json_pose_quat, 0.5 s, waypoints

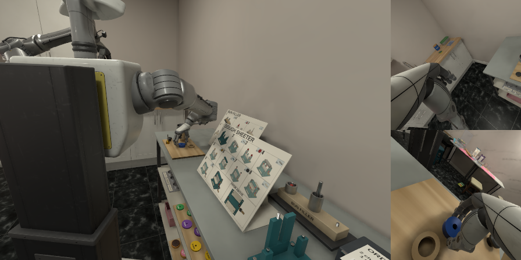R 660 -211 30, 0 0 -100, -57 82 0, 47, tips 13 18 134, 26 81 135, 7 81 135, -11 44 70. L 592 250 522, 0 0 -100, -100 0 0, 104, tips 9 10 133, 25 -112 135, 7 -113 135, -11 -113 131. Base. Camera -494 -376 491, 96 6 -29, 7 -100 4
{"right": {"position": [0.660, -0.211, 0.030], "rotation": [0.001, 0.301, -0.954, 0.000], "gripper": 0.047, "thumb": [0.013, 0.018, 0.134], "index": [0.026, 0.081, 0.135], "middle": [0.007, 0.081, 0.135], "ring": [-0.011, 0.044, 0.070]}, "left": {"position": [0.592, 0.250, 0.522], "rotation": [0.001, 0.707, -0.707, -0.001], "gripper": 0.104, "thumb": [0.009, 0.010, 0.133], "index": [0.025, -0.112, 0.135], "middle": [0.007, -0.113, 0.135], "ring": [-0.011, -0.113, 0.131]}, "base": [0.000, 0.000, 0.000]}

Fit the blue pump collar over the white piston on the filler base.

{"right": {"position": [0.651, -0.228, 0.064], "gripper": 0.030, "thumb": [0.014, 0.036, 0.131], "index": [0.025, 0.071, 0.134], "middle": [0.007, 0.073, 0.133], "ring": [-0.011, 0.044, 0.064]}}
